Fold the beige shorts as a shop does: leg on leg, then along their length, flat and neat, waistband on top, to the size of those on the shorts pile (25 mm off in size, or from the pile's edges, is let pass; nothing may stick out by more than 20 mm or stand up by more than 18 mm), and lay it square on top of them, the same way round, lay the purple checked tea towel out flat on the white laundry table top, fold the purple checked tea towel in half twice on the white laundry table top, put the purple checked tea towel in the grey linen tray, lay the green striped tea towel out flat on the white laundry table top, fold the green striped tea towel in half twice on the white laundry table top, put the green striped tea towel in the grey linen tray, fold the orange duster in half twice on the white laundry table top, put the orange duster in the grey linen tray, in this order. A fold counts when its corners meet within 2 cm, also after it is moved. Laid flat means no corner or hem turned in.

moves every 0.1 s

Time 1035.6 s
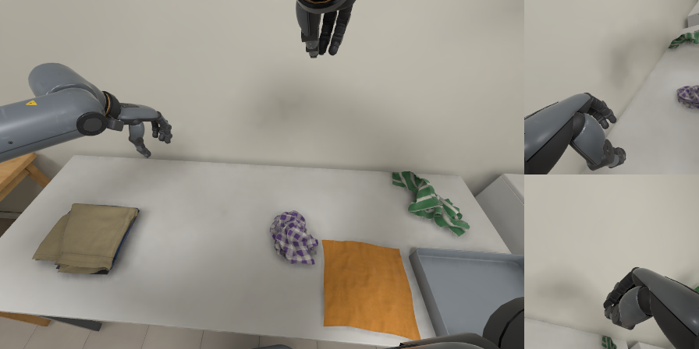C549 R522537352513593534537464586000t517543622i524553624m506553624r487552621e593510295 L433598363501600500455500411045t517484624i526423625m506422624r485422621e377542263 E493549

R500517500e500517500 L500517500e500518500
R500520500e500519500 L500520500e500519500
R500525500e500522501 L500525500e500522500
R500524500e500521501 L500523500e500521500
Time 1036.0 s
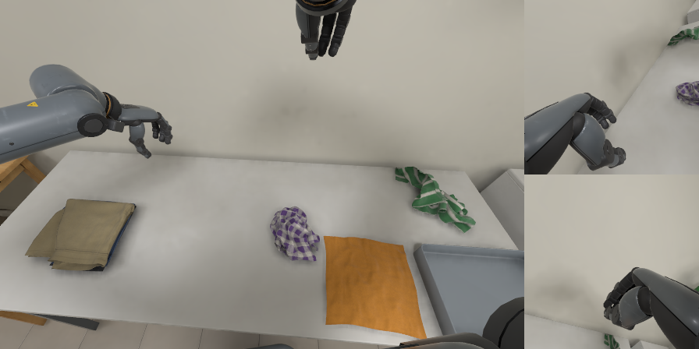C549 R522538352513593534537464586000t517542623i524554624m506553625r487552621e593510295 L433599362501600500455500411045t517484624i526423625m506422624r485422621e377543263 E493549

R500521500e500519500 L500521500e500520500
R500518499e500519500 L500518499e500519500
R500518499e500519500 L500518499e500519500
R500518500e500519500 L500518500e500518500
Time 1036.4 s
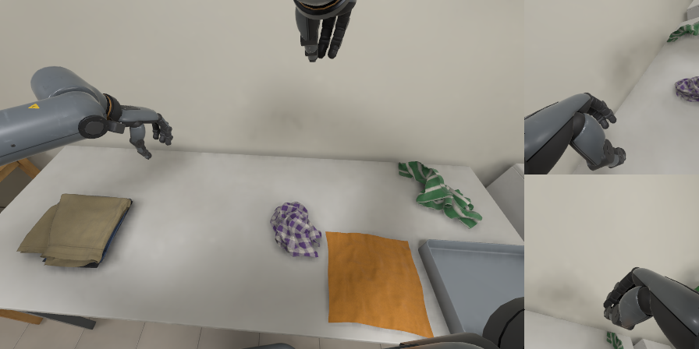C549 R521538352513593534537464586000t517542623i524554624m506553625r487552621e594511295 L433599362501600500455500411045t517484624i526423625m506422624r485422621e377543262 E493549

R500519500e500519500 L500520500e500519500
R500519500e500519500 L500519500e500519500
R500519500e500519500 L500518500e500519500
R500518500e500519499 L500517500e500519500
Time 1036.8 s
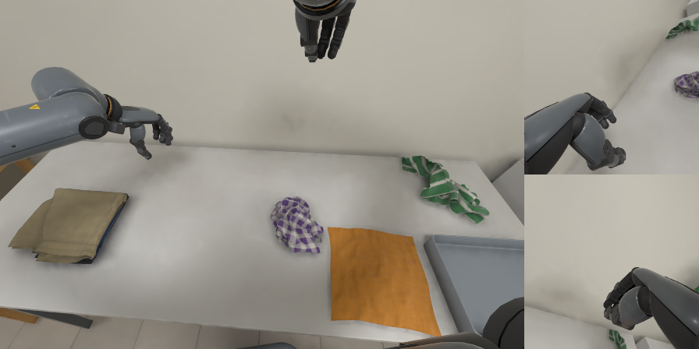C549 R521538352513593534537464586000t517542623i524554624m506553625r487552621e593511295 L433599362501600500455500411045t517484624i526423625m506422624r485422621e377543262 E493549

R500519499e500520499 L500519500e500520500
R500520499e500521500 L500521500e500521500
R500520500e500521500 L500521500e500521500
R500522500e500521500 L501521500e500521500
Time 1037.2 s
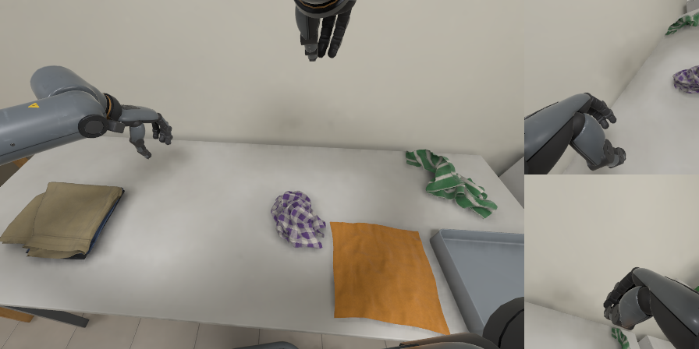C549 R521538352513593534537464586000t517542623i524554624m506553625r487552621e593510295 L433599363501600500455500411045t517484624i526423625m506422624r485422621e377543263 E493549

R500521500e500521500 L500520500e500521500
R501521500e500521500 L500522499e500521500
R500520500e500521500 L500521499e500521500
R500520500e500521500 L500520500e500521500
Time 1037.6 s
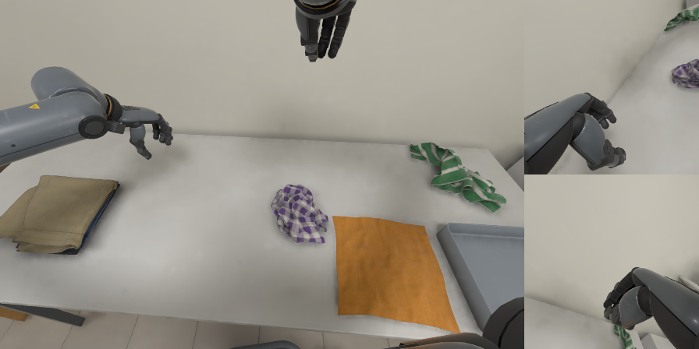C549 R521538352513593534537464586000t517542623i524554624m506553625r487552621e593510295 L433599362501600500455500411045t517484624i526423625m506422624r485422621e377543262 E493549

R500520500e500521500 L500519500e500521500
R500518500e500520500 L500517500e500520500
R500513499e499518499 L500514500e500517500
R500507499e500511499 L500508500e500510500
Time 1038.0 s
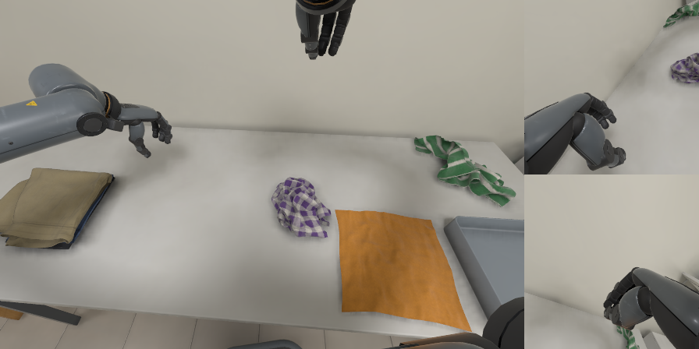C549 R521536352513593534537464586000t517542623i524554624m506553625r487552621e593510295 L433598362501600500455500411045t517484624i526423625m506422624r485422621e377542262 E493549

hold
hold
hold
hold
hold
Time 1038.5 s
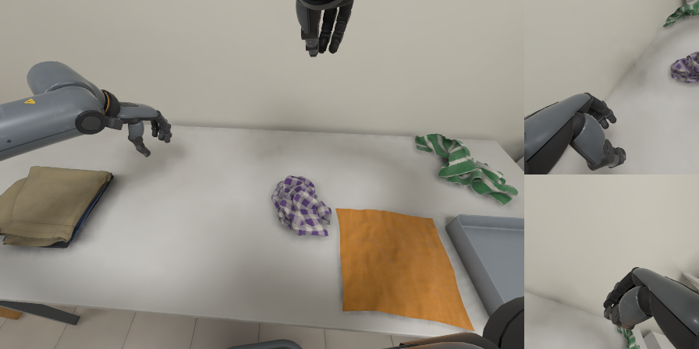C549 R521536352513593534537464586000t517542623i524554624m506553625r487552621e593510295 L433597362501600500455500411045t517484624i526423625m506422624r485422621e377542262 E493549

B500500497
B500500489
B500500476
R502501500 L502500500 B500500464
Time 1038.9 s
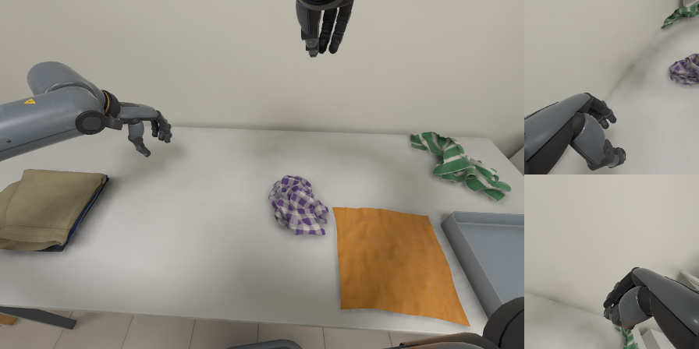C549 R522536352513593534537464586000t517542623i524554624m506553625r487552621e594510295 L433597363501600500455501411045t517484624i526423625m506422624r485422621e378542263 E493549

B500500454
B500500445
R502500500 L502500500 B500500438
B500500433
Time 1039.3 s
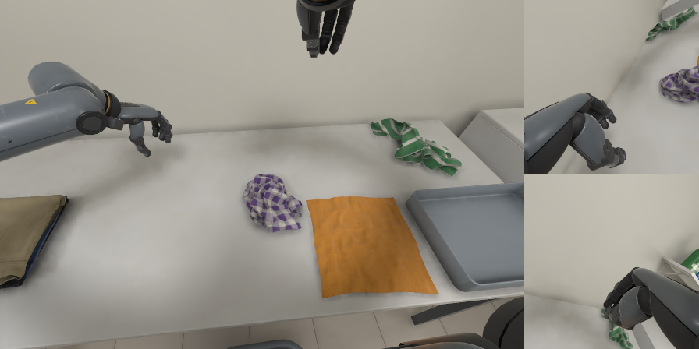C549 R522536352513593534537464586000t517542623i524554624m506553625r487552621e594510294 L434597362501600500455500411045t517484624i526423625m506422624r485422621e377542263 E493549

B500500428
B500500424
R501500499 L501499500 B500500422
B500500422
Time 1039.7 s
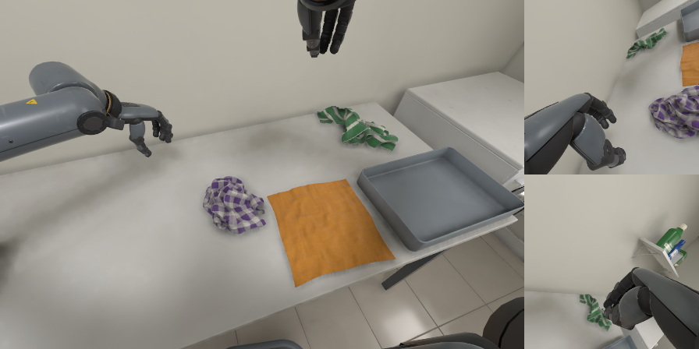C549 R522536352513593533537464586000t517542623i524554624m506553625r487552621e594510294 L434597363501600500455500411045t517484624i526423625m506422624r485422621e378542263 E493549

L500500500 B500500424
B500500427
B500500433
B500500440
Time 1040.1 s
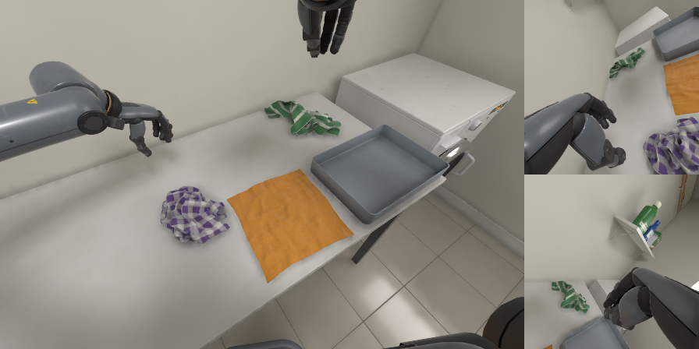C549 R522536352513593534537464586000t517542623i524554624m506553625r487552621e594510294 L434597363501600500455500411045t517484624i526423625m506422624r485422621e377542263 E493549

B500500449
L499500499 B500500458
R498499500 B500500468
L498500499 B500500478
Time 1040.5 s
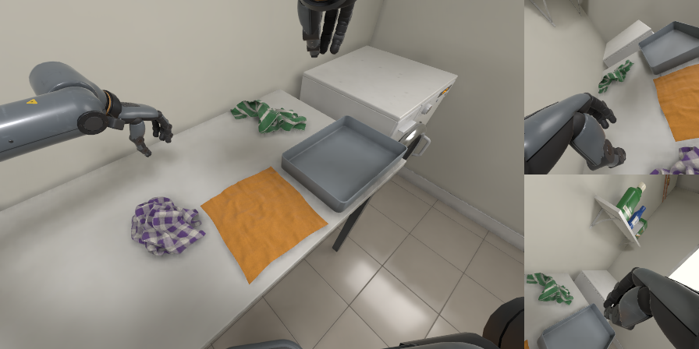C549 R522536352513593534537464586000t517542623i524554624m506553625r487552621e593510294 L434597363500600500455500411045t517484624i526423625m506422624r485422621e377542263 E493549

B500500490
R498500500 L498500499 B494500499
B481500501
B466500501
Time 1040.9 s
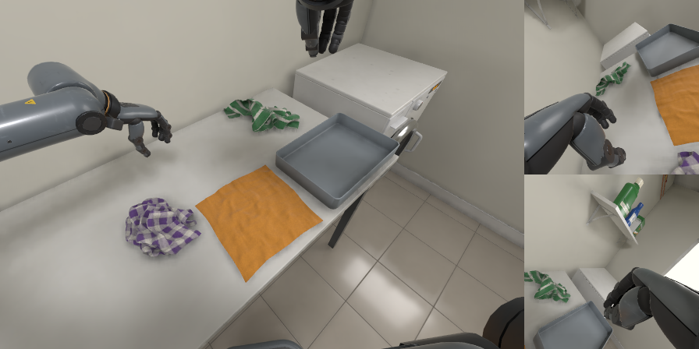C549 R521537352513594533537465586000t517542623i524554624m506553625r487552621e593510293 L433598362501600499455500411045t517484624i526423625m506422624r485422621e378542260 E493549

B454500500
B448500500
B449500500
L500500501 B456500500
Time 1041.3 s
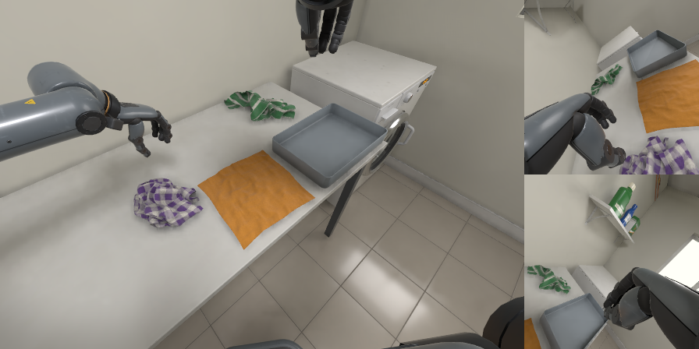C548 R521536353513593534537464586000t517542623i524554624m506553625r487552621e593510296 L433597363500600501455501411045t517484624i526423625m506422624r485422621e377542264 E493549

R499503505 B468500499
B484500500
B497500505
B501500518
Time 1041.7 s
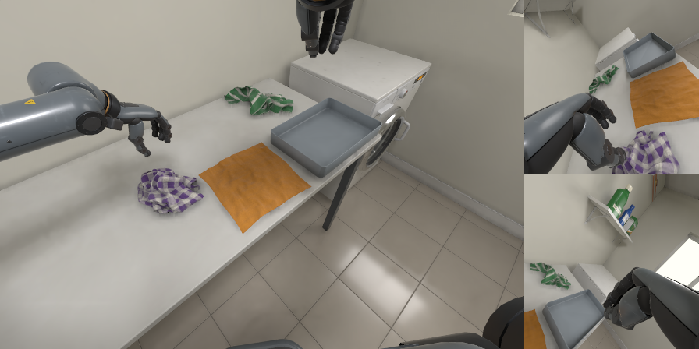C549 R521536352513593534537464586000t517542623i524554624m506553625r487552621e593510296 L433597363501600501455501411045t517484624i526423625m506422624r485422621e377542263 E493549

L499502503 B501500535
R497499499 L497500498 B500500550
B500500561
B500500568
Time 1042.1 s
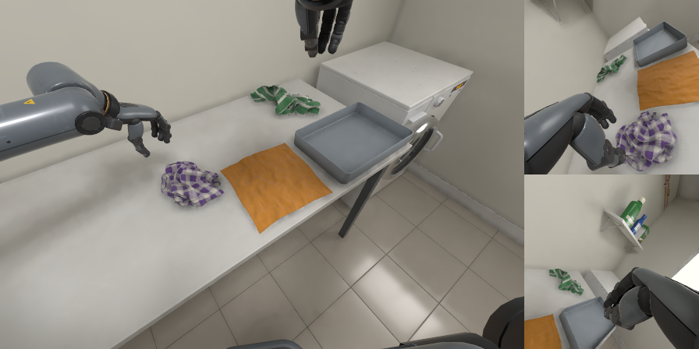C549 R521536353513593534537464586000t517542623i524554624m506553625r487552621e593510295 L433597362500600500455500411045t517484624i526423625m506422624r485422621e377542262 E493549

L499500500 B500500570
B500500567
B500500562
L501499499 B500500552
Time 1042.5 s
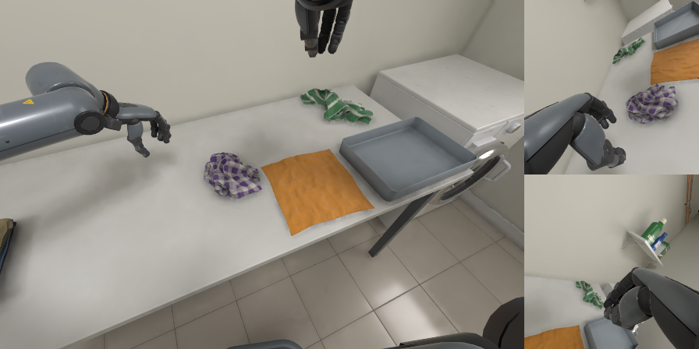C549 R521536352513593533537464586000t517542623i524554624m506553625r487552621e593510295 L433598362501600500455500411045t517484624i526423625m506422624r485422621e377542262 E493549

B500500539
L502499500 B500500524
hold
R504501500 L504500501
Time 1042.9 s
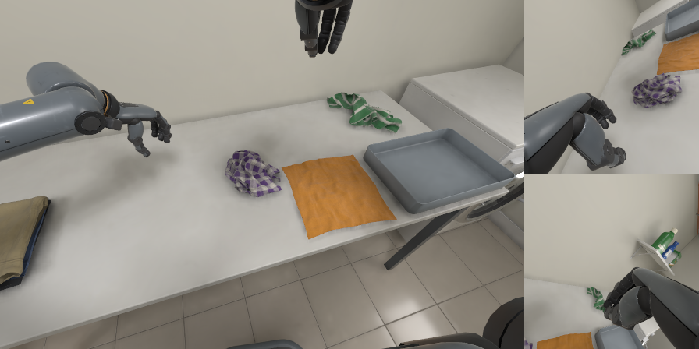C549 R521536353513593534537464586000t517542623i524554624m506553625r487552621e593510295 L433597362501600500455501411045t517484624i526423625m506422624r485422621e378542262 E493549

hold
hold
hold
L498500500
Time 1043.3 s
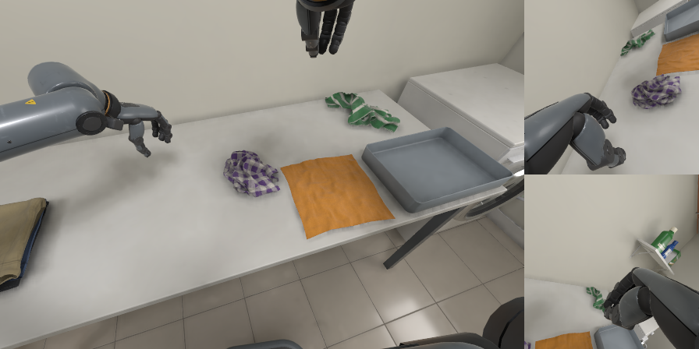C549 R522536352513593534537464586000t517542623i524554624m506553625r487552621e593510295 L433597362501600500455500411045t517484624i526423625m506422624r485422621e377542262 E493549

hold
hold
hold
R500503500 L500503500
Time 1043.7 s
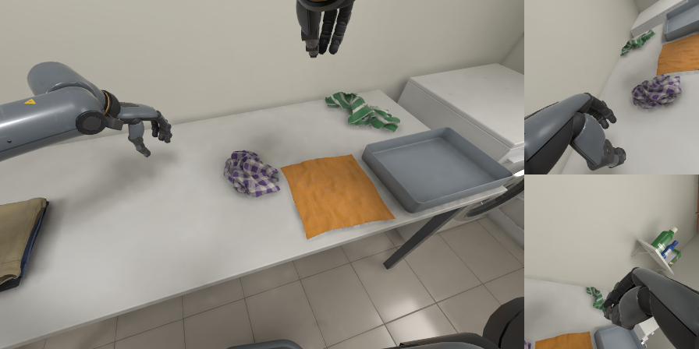C549 R522536352513593534537464586000t517542623i524554624m506553625r487552621e593510295 L433597362501600500455500411045t517484624i526423625m506422624r485422621e377542262 E493549

R500509500e500509500 L500510500e500509500
R500517500e500518500 L500518500e500518500
R500523500e500522500 L500523500e500522500
R500525500e500522500 L500524500e500522500
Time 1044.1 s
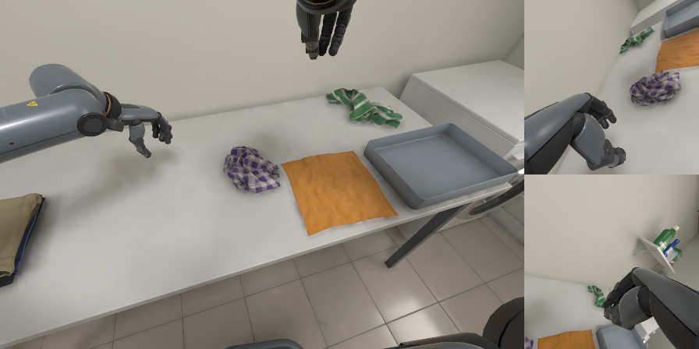C549 R522537352513593534537464586000t517542623i524554624m506553625r487552621e594510295 L433598363501600500455500411045t517484624i526423625m506422624r485422621e377543263 E493549

R500523500e500522500 L500523500e500522500
R500518499e500521500 L500518499e500521500
R500509499e499514499 L500509500e500514499
L500502500
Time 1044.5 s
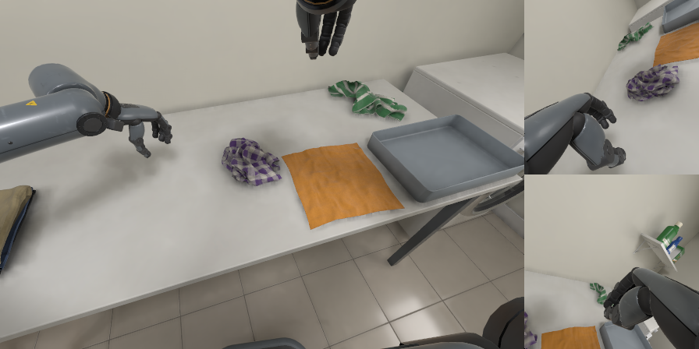C549 R522536352513593534537464586000t517542623i524554624m506553625r487552621e593510294 L433597362501600500455500411045t517484624i526423625m506422624r485422621e377542262 E493549

L501499500
hold
R501501500
hold
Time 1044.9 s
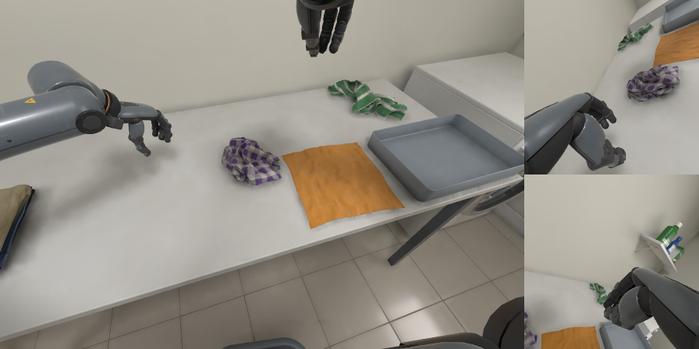C549 R522536352513593534537464586000t517542623i524554624m506553625r487552621e593510294 L433597363501600500455500411045t517484624i526423625m506422624r485422621e377542263 E493549

R501501501
R503500503500501501500
R507500507500502502500
R512500511500503503500
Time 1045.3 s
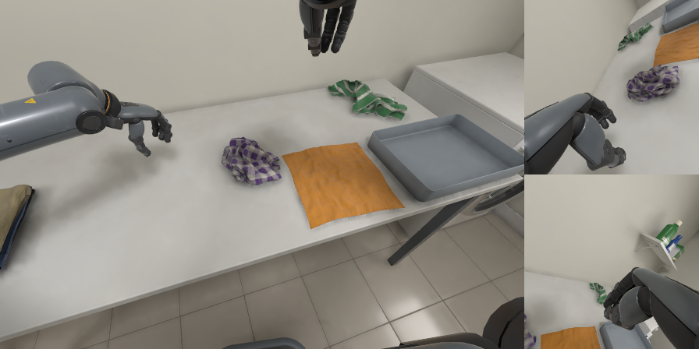C549 R523536354512594533539465585000t517542623i524554624m506553625r487552621e594510294 L433597363501600500455500411045t517484624i526423625m506422624r485422621e378542263 E493549

R518501516501504503500 L500500500
R524501521501505504500e512503491
R531502524501507506500e514503488
R534504524500506508500e516506487
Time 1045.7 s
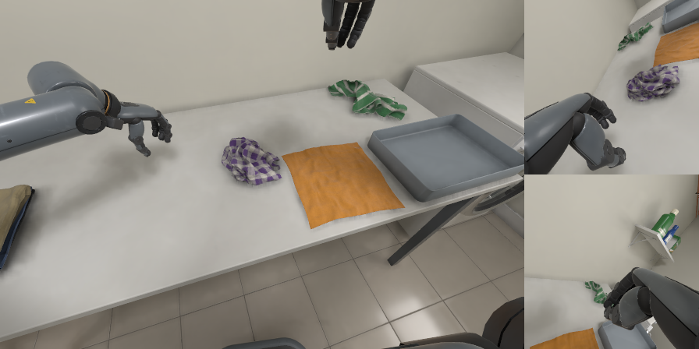C549 R533537363508594534548467581000t517542623i524554624m506553625r487552621e599512290 L433597363501600500455500411045t517484624i526423625m506422624r485422621e377542263 E493549

R524513518496502511500e517509488
R501521504492495514500 L500500500
R479523490489489516500
R466520480487486517500
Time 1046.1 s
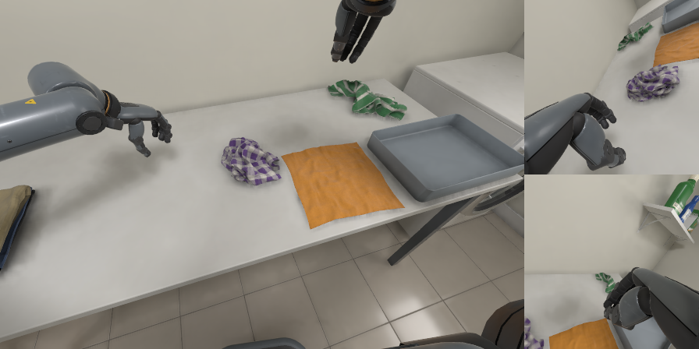C549 R534545365488597522548486587000t517542623i524554624m506553625r487552621e605516287 L433597363501600500455500411045t517484624i526423625m506422624r485422621e377542262 E493549

R461515475486485519500 L499500499
R459510471486485521500
R458504469486486524500
R458496467485487527500
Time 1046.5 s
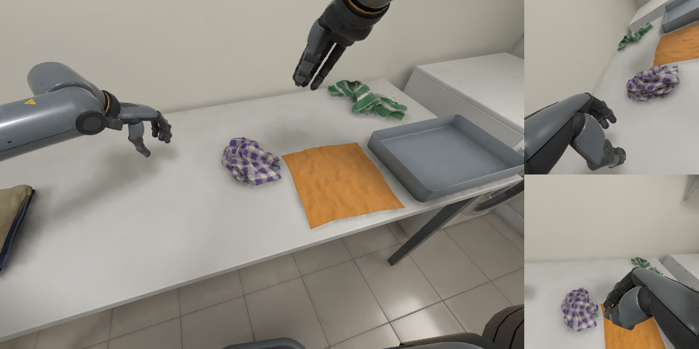C549 R515550352455589496527517595000t517542623i524554624m506553625r487552621e607521287 L433597362501600500455500411045t517484624i526423625m506422624r485422621e377542262 E493549

R460487467485488529500
R464478468485490531500
R468469471484492532500
R474461476483494534500
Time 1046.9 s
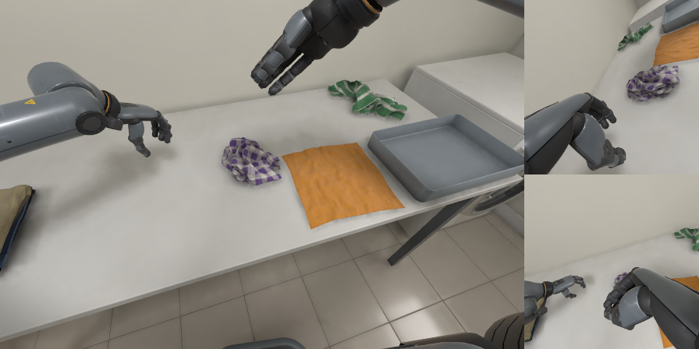C549 R498539337424557470499545589000t517542623i524554624m506553625r487552621e610526286 L433597362501600500455500411045t517484624i526423625m506422624r485422621e377542262 E493549

R481454483483497535500
R489448492482500536500
R499446501481503536500 L501500500
R509447512480507535500
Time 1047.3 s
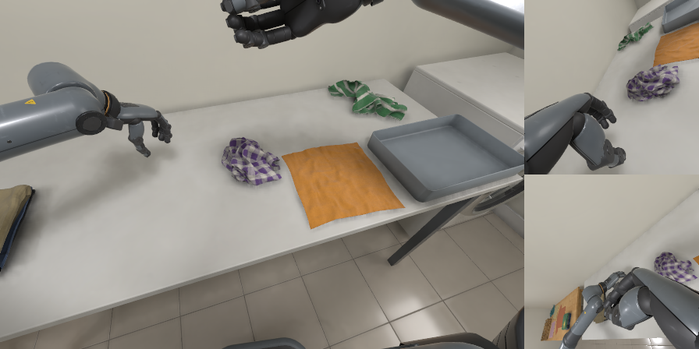C549 R493516334407502463471559576000t517542623i524554624m506553625r487552621e613532284 L433597362501600500455500411045t517484624i526423625m506422624r485422621e377542262 E493549

R517450523479510535500e508512491
R525457532478512533500e507510491
R533466541475515531500e507511491
R539478548473516529500e507511491 L499500500
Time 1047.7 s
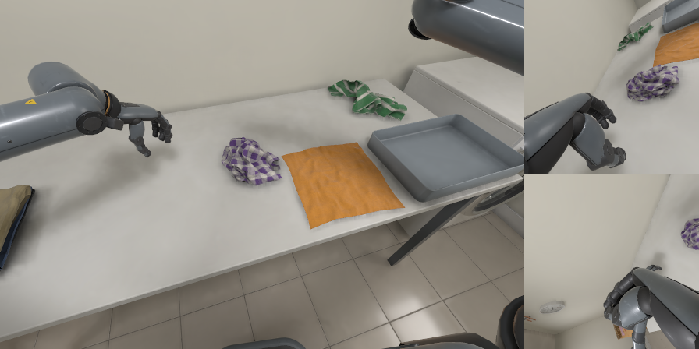C549 R502496346413454484455562564000t517542623i524554624m506553625r487552621e617537280 L433597362501600500455500411045t517484624i526423625m506422624r485422621e377542263 E493549

R544492551473517526500e506510491
R547506553471518523500e506508490
R548519552468518521500e505507491
R550529549464517522500
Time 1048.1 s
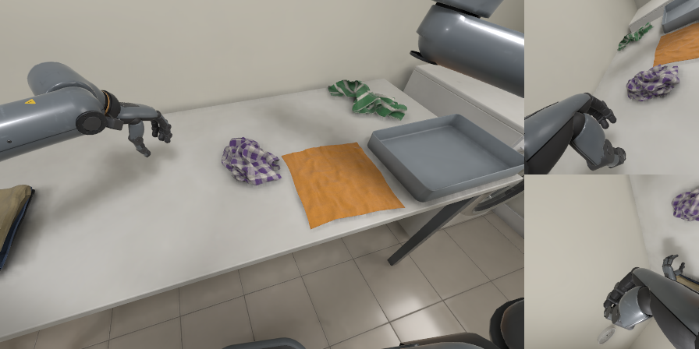C549 R525496373441428537445569546000t517542623i524554624m506553625r487552621e619540275 L433597362501600500455500411045t517484624i526423625m506422624r485422621e377542262 E493549

R553535545459516527500
R555541539454515533500e505512492
R553547530453513536500e505512491
R546553519454512536500e504512492
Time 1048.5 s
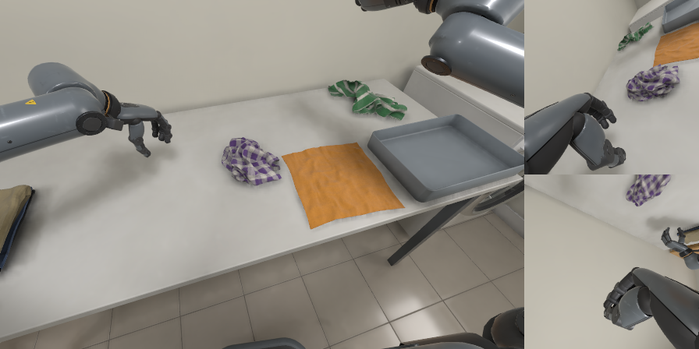C549 R551515392484454587421559516000t517542623i524554624m506553625r487552621e621544271 L433598362501600500455500411045t517484624i526423625m506422624r485422621e377542262 E493549

R540555510455512536500e504513492
R535554501456512537500e504511491 L500499500
R532549494458513538500e504510490
R529539490462513536500e503506491
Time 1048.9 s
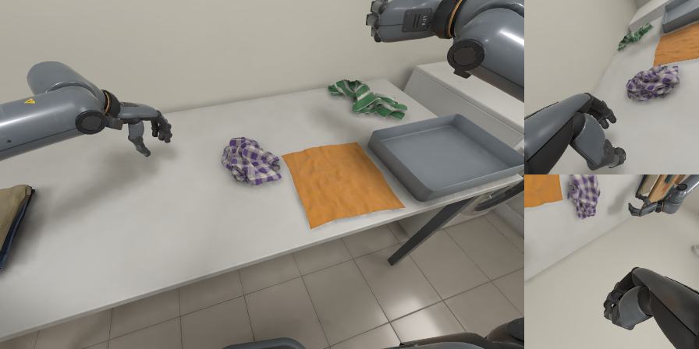C549 R566538394509510599402519507000t517542623i524554624m506553625r487552621e623548267 L433597362501600500455500411045t517484624i526423625m506422624r485422621e377542262 E493549

R524530487465513534500e503505491
R518524484469512531500
R515521483471512529500
R512517483473511527500
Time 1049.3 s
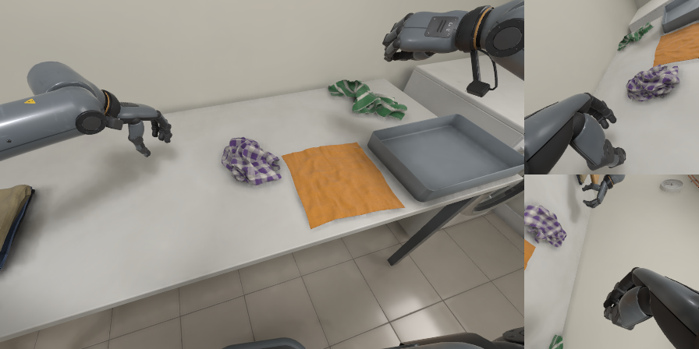C549 R577555386506566575408474530000t517542623i524554624m506553625r487552621e624551263 L433597362501600500455500411045t517484624i526423625m506422624r485422621e377542262 E493549

R509513482476510524500
R507510483479508522500
R505506485481507519500
R503504486483506516500e501499495
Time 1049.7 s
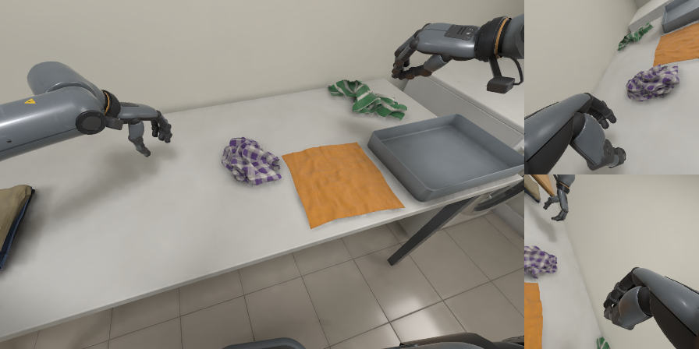C549 R579560378489585552424459551000t517542623i524554624m506553625r487552621e625553260 L433597362501600500455500411045t517484624i526423625m506422624r485422621e377542262 E493549

R503503488486505513500e502496495
R502502490489505511500
R501501492491504509500
R501501494493502506500
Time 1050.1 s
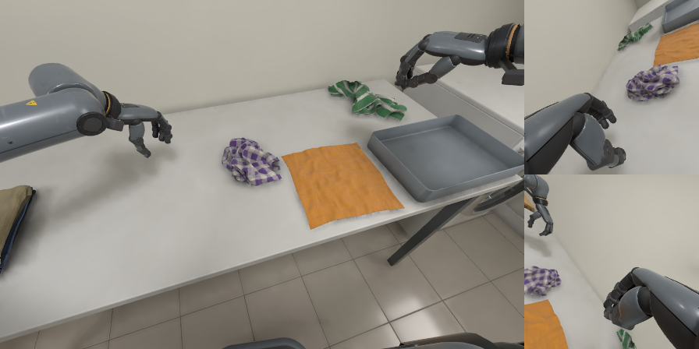C549 R580562372476590536437457565000t517542623i524554624m506553625r487552621e626553258 L433598363501600500455500411045t517484624i526423625m506422624r485422621e377542263 E493549

R501500497496501503500
R500500499
hold
hold
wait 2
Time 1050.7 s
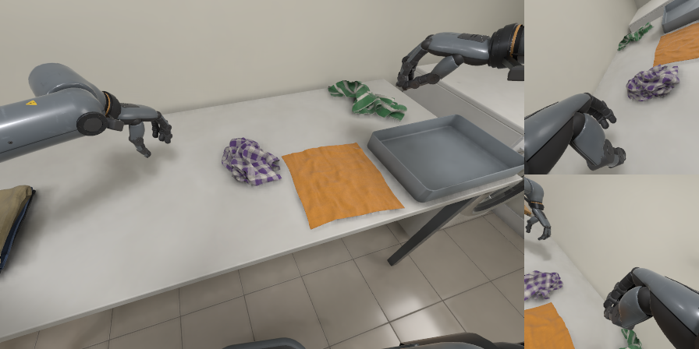C549 R580562371472591532440458568000t517542623i524554624m506553625r487552621e626553257 L433598362501600500455500411045t517484624i526423625m506422624r485422621e377542263 E493549

L505500501500497500500i500499500r500499500
L512500502500493500500r500499500
L519500503500489500500r500500499
L524500504500486500500i500501500r500501500
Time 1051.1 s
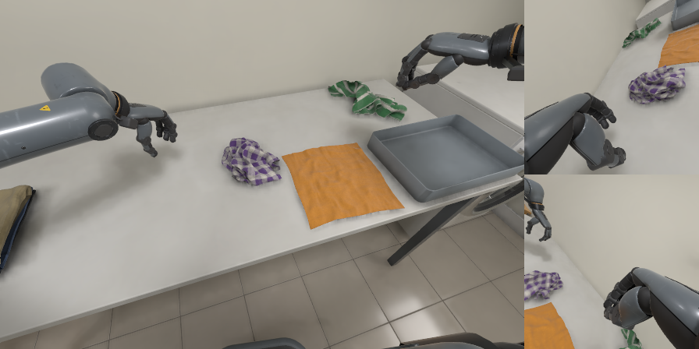C549 R580562371472591532440458568000t517542623i524554624m506553625r487552621e626553258 L438598363501600500464500407046t517484624i526422625m506422624r485422621e378544265 E493549

R501500499 L526500505500485500500
L527501504500485500500t500499500
R500500500 L526501504501485500500m500501500
L525500503501485500500m500500501r500501500
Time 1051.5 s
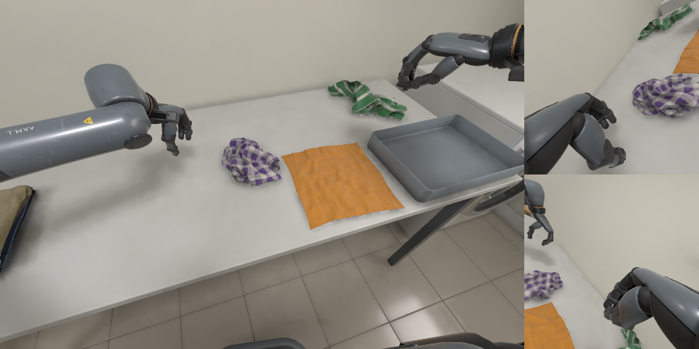C549 R580562371472591532440458568000t517542623i524554624m506553625r487552621e626553257 L449598365501600500486500401045t517484624i526423625m506422624r485423621e383547274 E493549

L525501503501485500500t500495500i500503500m500501500
R499500500 L526501503500485500500t500499500i500501500r500501500
L526501502500485500500t500496499i500503499m500502499
L526502502500485501500t500501500i500501500r500501500e522502524
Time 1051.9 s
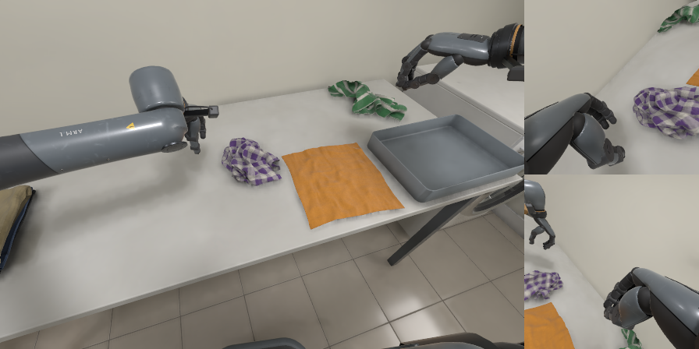C549 R580562371472591532440458568000t517542623i524554624m506553625r487552621e626553257 L461599366500600500509500400041t517481624i526425625m506423624r485423621e390551284 E493549

Re501498501 L526502502500485501500i500500501m500501500
L526502501501485500500t500501500i500499500m500499500r500501500
L527502500501485500500m500501500
L527504499500485500500i500501499m500499500r500501500
